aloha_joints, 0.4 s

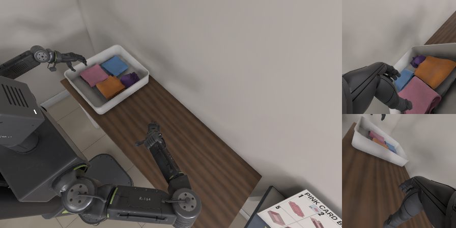R joints 93 57 -120 126 44 -32 44, 431 -119 924, 5 5 -100, 66 75 7, 78, tips 12 -6 104, 18 85 105, 3 84 105, -10 85 102, -23 84 88. L joints -49 55 49 117 84 -45 -19, 388 455 971, 25 -9 -96, -94 21 -26, 61, tips 13 -3 105, 18 -76 106, 3 -76 106, -11 -77 103, -22 -75 92. Torso joints 760. Base. Camera 188 -357 1828, 40 24 -89, 70 -70 13
[-0.853, 0.959, 0.848, 2.049, 1.470, -0.784, -0.325, 0.75, 0.013, -0.003, 0.105, 0.018, -0.076, 0.106, 0.003, -0.076, 0.106, -0.011, -0.077, 0.103, -0.022, -0.075, 0.092, 1.614, 0.997, -2.089, 2.207, 0.765, -0.564, 0.775, 0.96, 0.012, -0.006, 0.104, 0.018, 0.085, 0.105, 0.003, 0.084, 0.105, -0.010, 0.085, 0.102, -0.023, 0.084, 0.088, 0.760, 0.000, 0.000, 0.000]

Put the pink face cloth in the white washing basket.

[-0.853, 0.948, 0.937, 2.125, 1.454, -0.886, -0.261, 0.93, 0.012, 0.004, 0.105, 0.018, -0.083, 0.106, 0.003, -0.083, 0.106, -0.011, -0.084, 0.103, -0.024, -0.083, 0.088, 1.617, 0.998, -2.089, 2.209, 0.768, -0.565, 0.774, 0.96, 0.012, -0.006, 0.105, 0.018, 0.084, 0.105, 0.003, 0.084, 0.105, -0.010, 0.084, 0.102, -0.023, 0.084, 0.088, 0.759, 0.000, 0.000, 0.000]
